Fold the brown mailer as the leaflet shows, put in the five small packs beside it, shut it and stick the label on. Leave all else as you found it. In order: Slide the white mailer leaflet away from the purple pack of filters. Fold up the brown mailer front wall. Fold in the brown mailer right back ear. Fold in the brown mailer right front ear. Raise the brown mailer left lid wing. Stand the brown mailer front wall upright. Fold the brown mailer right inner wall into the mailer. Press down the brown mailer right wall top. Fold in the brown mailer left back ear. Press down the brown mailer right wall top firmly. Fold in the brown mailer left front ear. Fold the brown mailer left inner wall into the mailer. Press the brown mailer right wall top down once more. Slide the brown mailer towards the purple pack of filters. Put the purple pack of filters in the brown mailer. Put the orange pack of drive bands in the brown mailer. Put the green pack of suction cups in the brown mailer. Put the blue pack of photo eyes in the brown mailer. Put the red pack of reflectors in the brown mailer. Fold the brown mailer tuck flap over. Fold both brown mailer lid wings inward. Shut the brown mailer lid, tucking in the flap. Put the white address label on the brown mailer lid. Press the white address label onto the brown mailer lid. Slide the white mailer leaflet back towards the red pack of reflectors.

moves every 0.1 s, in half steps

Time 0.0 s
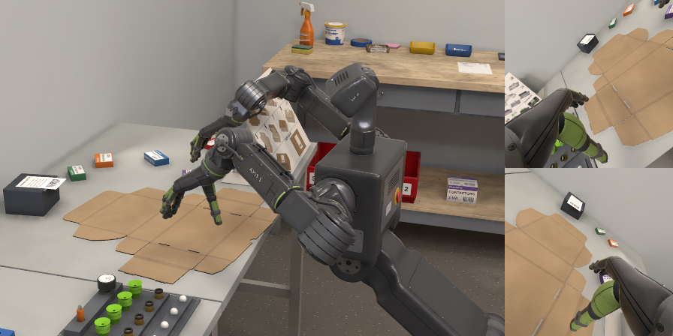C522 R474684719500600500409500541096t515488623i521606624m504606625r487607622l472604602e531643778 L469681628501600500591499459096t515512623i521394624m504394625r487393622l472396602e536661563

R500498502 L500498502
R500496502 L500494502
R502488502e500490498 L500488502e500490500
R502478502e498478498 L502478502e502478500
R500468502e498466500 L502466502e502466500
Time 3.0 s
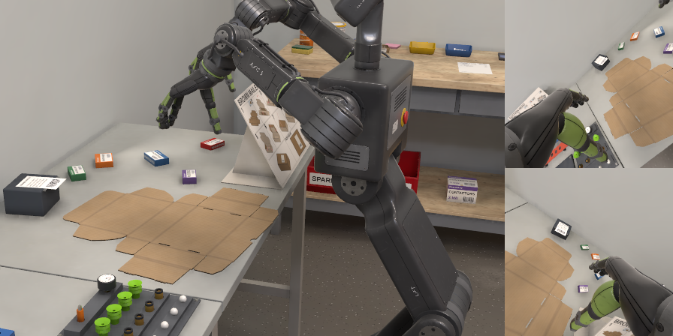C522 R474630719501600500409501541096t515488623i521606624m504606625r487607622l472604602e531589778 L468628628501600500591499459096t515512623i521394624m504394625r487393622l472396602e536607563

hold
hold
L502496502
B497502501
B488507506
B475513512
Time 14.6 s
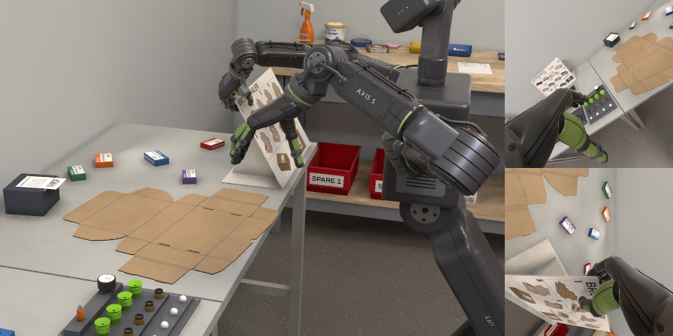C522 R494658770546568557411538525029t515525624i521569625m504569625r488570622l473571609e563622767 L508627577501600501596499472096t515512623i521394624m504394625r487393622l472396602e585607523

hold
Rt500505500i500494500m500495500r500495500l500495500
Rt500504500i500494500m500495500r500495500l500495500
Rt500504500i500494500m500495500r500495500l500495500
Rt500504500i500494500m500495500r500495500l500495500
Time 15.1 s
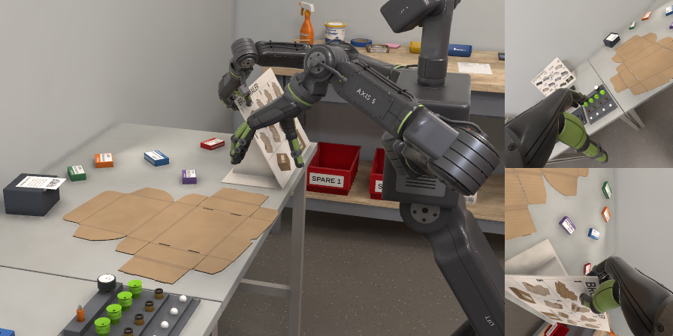C522 R494658770546568557411538525014t515532624i521560626m504561626r488561622l472563609e563622767 L508627577501600501596499472096t515512623i521394624m504394625r487393622l472396602e585607523

Rt500504500i500494500m500495500r500495500l500495500
Rt500504500i500494500m500495500r500495500l500495500
Rt500504500i500494500m500494500r500494500l500495500
Rt500505500m500494500r500494500l500494500
Rt500505498i500496498m500499499r500493500l500493500
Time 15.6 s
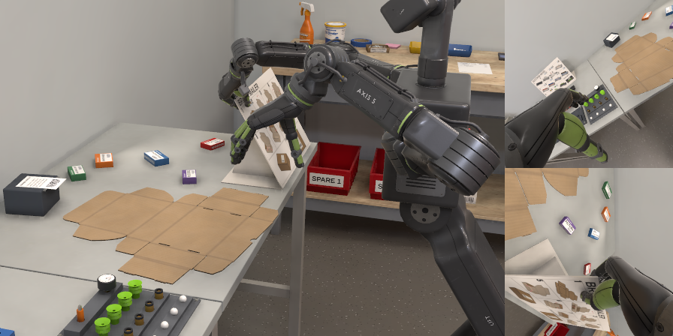C522 R494658770546568557411538525002t515536625i521553626m504554626r487555622l472556609e563622767 L508627577501600501596499472096t515512623i521394624m504394625r487393622l472396602e585607523

Rt501515494i499492496m500498497r500496498
Rt503525489i499489494m500496496r501494497
Rt503528487i499489494m500495497r501494497
Rt503527488i499488494r501494498
Rm501494498r501494497
Rt503525489r502493497
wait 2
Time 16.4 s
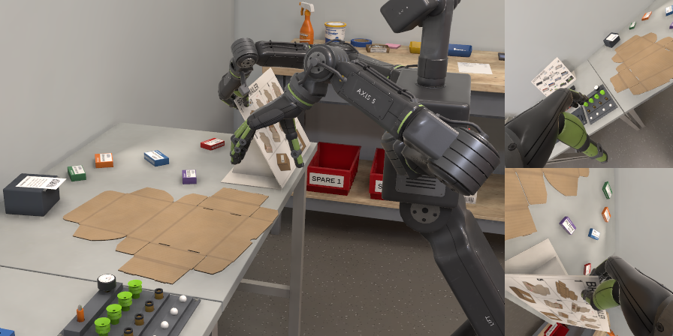C522 R494658770546568557411539525000t515538624i521550624m504552625r488553622l472550609e563622767 L508627577501600501596499472096t515512623i521394624m504394625r487393622l472396602e585607523

hold
R501496510
R502496523
R500496538
R498498551
R499498561
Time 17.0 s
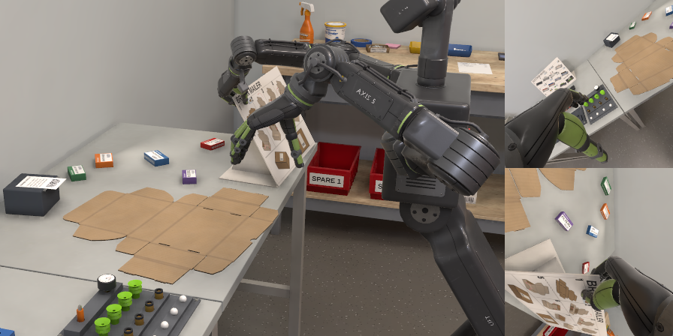C522 R493658778546568557411539525000t515539624i521551625m504552625r488553622l472550609e564622768 L508627577501600501596499472096t515512623i521394624m504394625r487393622l472396602e585607523

R499498564
R499498555
R499498547
R502496528
hold
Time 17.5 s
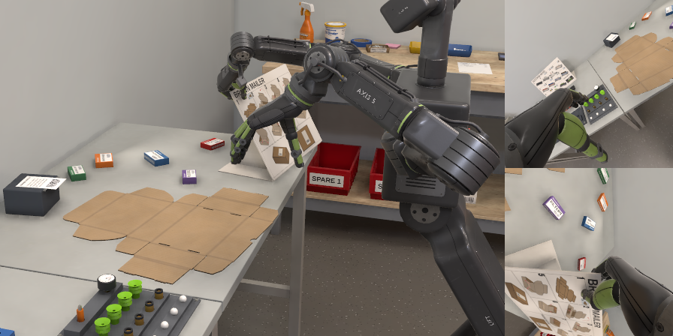C522 R492658791546568557411539525000t516539624i521551625m504552625r488552622l472550609e565622769 L508627577501600501596499472096t515512623i521394624m504394625r487393622l472396602e585607523

hold
hold
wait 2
R500496497500500500500t503524489m500494496
hold
hold
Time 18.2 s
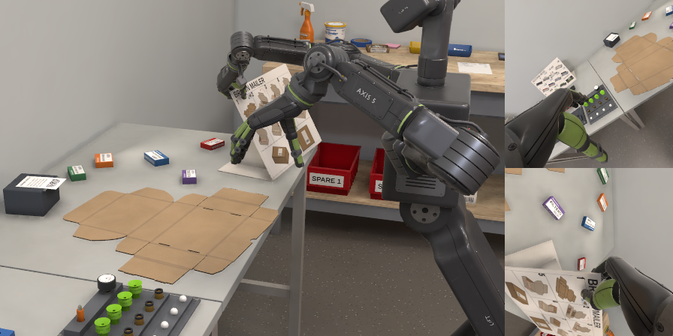C522 R492658791546569557411539525000t516539623i521552625m504552624r488552622l472550609e565622769 L508627577501600501596499472096t515512623i521394624m504394625r487393622l472396602e585607523

hold
R504498510501496501500
R502498523501494501500
R504498540500490500500
R504498548500486500500e518494511
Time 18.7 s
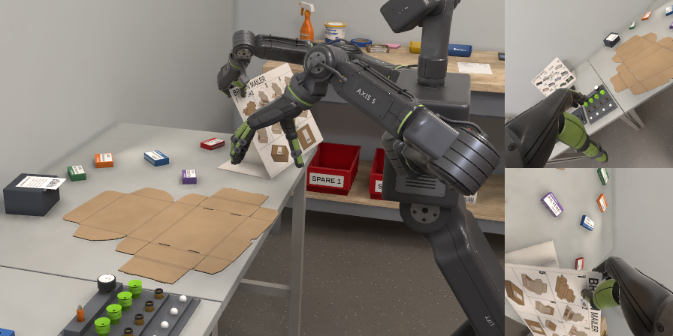C522 R492658797542569559410539520000t516540623i521552625m504552624r488551622l472550609e567623770 L508627577501600501596499472096t515512623i521394624m504394625r487393622l472396602e585607523

R506498557500484500500
R504496561501486501500t501523490i498485494r500495497
R503498557
R502498547501496501500
R501498534i503484493
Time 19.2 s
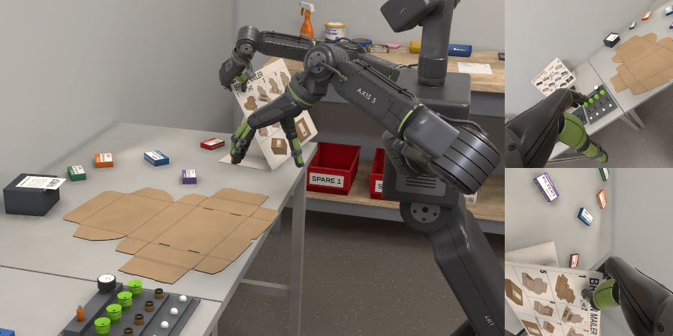C522 R492658811538569562409539512000t516540623i517552625m504552624r487551621l472550609e569622772 L508627577501600500596499472096t515512623i521394624m504394625r487393622l472396602e585607523

R502498523
R502496511
hold
hold
hold
Rt500512496i502491497m500497499r501498499
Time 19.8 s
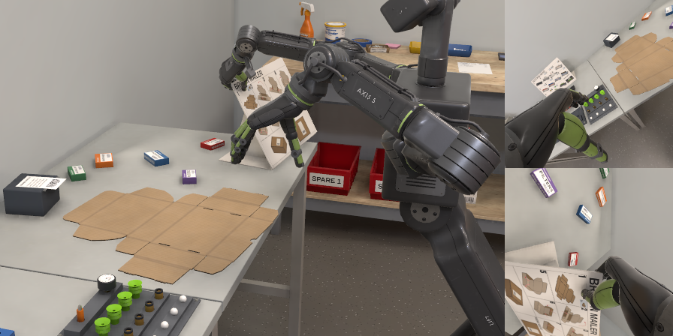C522 R492658814537569562409539512000t516539623i517552625m504552624r487551621l472550609e569622772 L508627577501600501596499472096t515512623i521394624m504394625r487393622l472396602e585607523

Rt499500500i500499500m500499500r500499500
Rt500498500i499502500m500502500r500502500l500502500
Rt500496500i499505500m500504500r500504500l500505500
Rt500490500i499513500m500509500r499512500l500512500
Rt500477500i500526500m500519501r500522500l500525500
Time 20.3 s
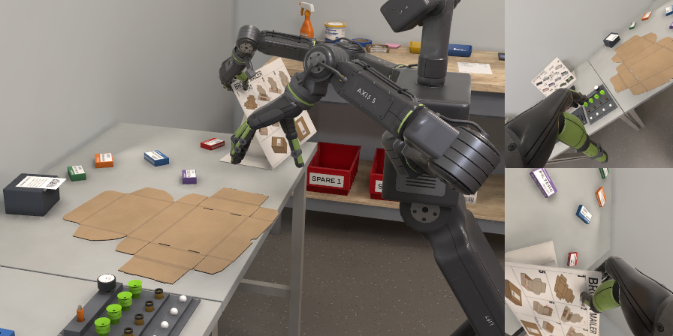C522 R492658813537569563408538512014t516531624i516561625m504559625r487559622l472559609e569622772 L508627577501600501596499472096t515512623i521394624m504394625r487393622l472396602e585607523

Rt500482500i502519500m500516501r501517500l500521501
Ri502512500r501510500l500513500
Rm500508500r500507500l501507499
Ri503501500
Ri503501500r500504500
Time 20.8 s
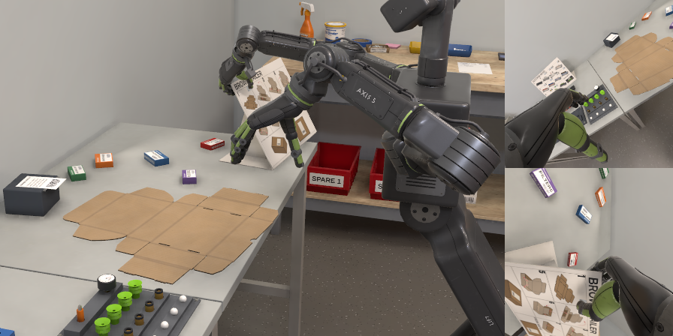C522 R492658813537569563408538512046t516516624i520577626m504577625r487577622l473579609e569622772 L508627577501600501596499472096t515512623i521394624m504394625r487393622l472396602e585607523

hold
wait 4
R501496499
R499494496
R496490490
R492482485
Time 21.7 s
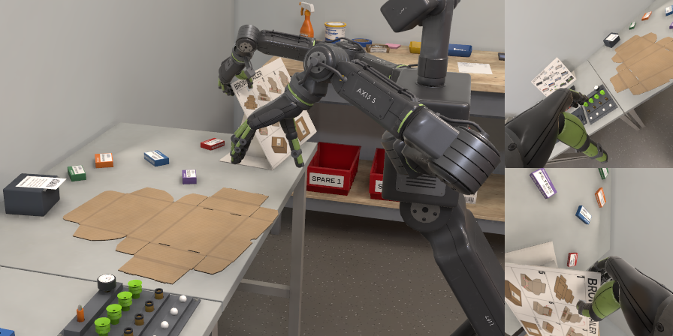C522 R491657813537569563408538512047t516516624i521578626m504578625r488578622l473580609e569622771 L508627577501600501596499472096t515512623i521394624m504394625r487393622l472396602e585607523

R491478481
R491476481
R490474477
R486468472
R484464468
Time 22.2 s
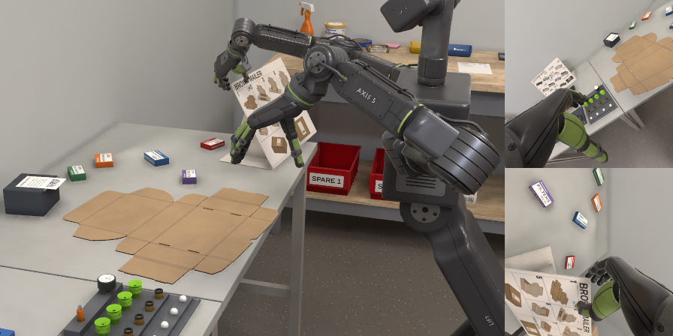C522 R488651807537569563408538512047t516516624i521578626m504578625r488578622l473580609e565619769 L508627577501600500596499472096t515512623i521394624m504394625r487393622l472396602e585607523

R483462467
R481466452
R481470426
R480476407e476482476
R480478401e474478472
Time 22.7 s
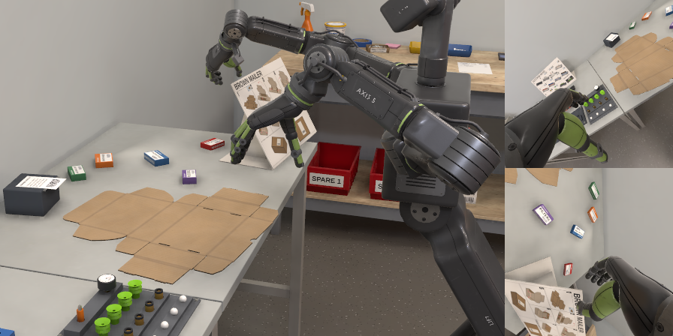C522 R482643790537569563408538512047t516516624i521578626m504578625r488578622l473580609e559615763 L508627577501600500596499472096t515512623i521394624m504394625r487393622l472396602e585607523

R486484423e474486475
R495492464
hold
R504498504
hold
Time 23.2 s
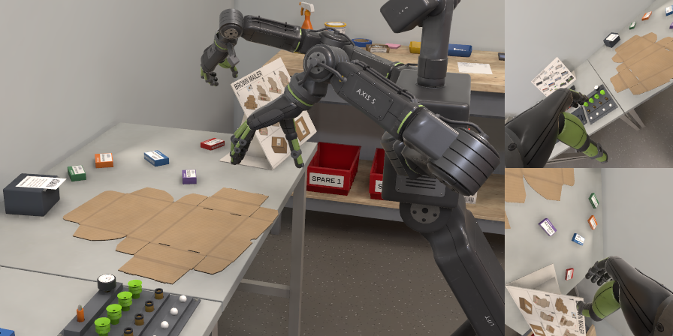C522 R480641780537568563408538512047t516516624i521578626m504578625r488578622l473580609e556613760 L508627577501600501596499472096t515512623i521394624m504394625r487393622l472396602e585607523

E509503
E533511
E563521
E585529
E588530
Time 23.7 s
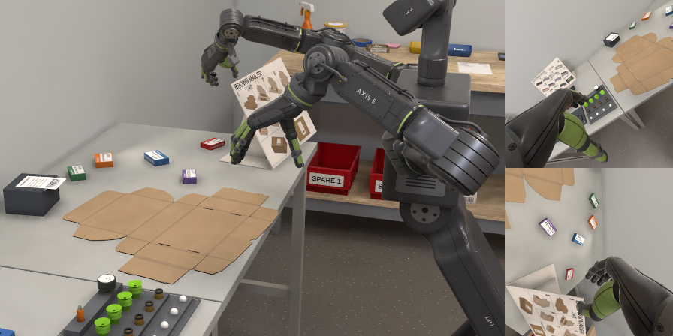C522 R480640780537569563408538512047t516516624i521578626m504578625r488578622l473580609e556613760 L508627577501600501596499472096t515512623i521394624m504394625r487393622l472396602e585607523

E569523
hold
hold
hold
hold
